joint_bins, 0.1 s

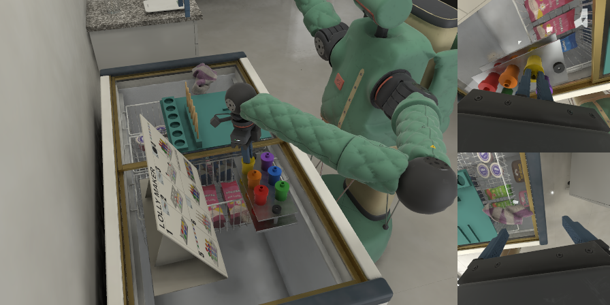R joints -11 117 24 104 119 -94 23, 632 -555 273, 0 0 -100, 0 -100 0, 110. L joints 115 52 -104 119 -71 94 -156, 635 227 108, -10 9 -99, -65 -76 0, 13. Torso joints 473. Base. Camera 967 1026 906, -24 -70 -67, -95 32 0

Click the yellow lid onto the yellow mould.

128 128 128 128 128 128 128 255 127 132 129 132 122 121 129 0 128 128 128 128
